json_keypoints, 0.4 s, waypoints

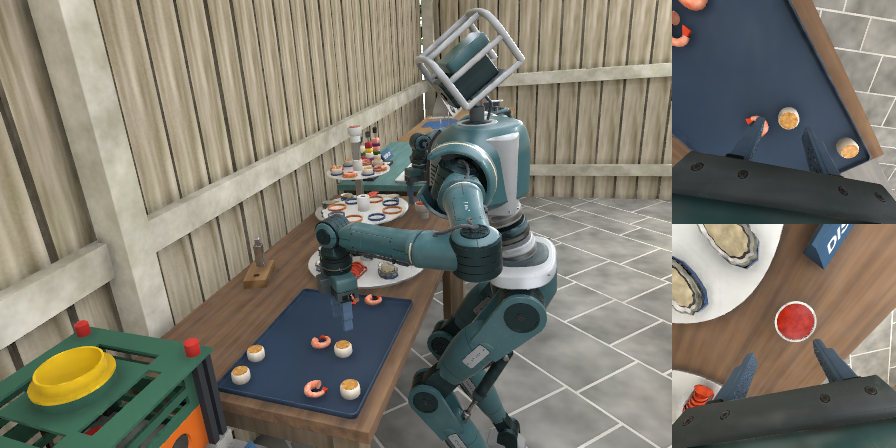R 276 -377 869, 1 2 -100, -70 -71 -2, 78. L 260 461 868, 1 -1 -100, -67 74 -2, 53. Base. Camera -142 1332 1446, 39 -85 -35, -92 -38 -10
{"right": {"points": [274.7, -379.1, 989.1, 310.1, -342.5, 869.9, 241.1, -412.1, 868.3]}, "left": {"points": [259.1, 462.6, 988.4, 235.9, 488.2, 867.8, 285.0, 434.4, 868.9]}, "base": [0.0, 0.0, 0.000]}

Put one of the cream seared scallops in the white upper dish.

{"right": {"points": [274.7, -379.1, 988.8, 310.1, -342.5, 869.5, 241.1, -412.1, 868.0]}, "left": {"points": [257.2, 477.2, 953.7, 232.9, 501.7, 833.2, 284.2, 450.1, 834.3]}}
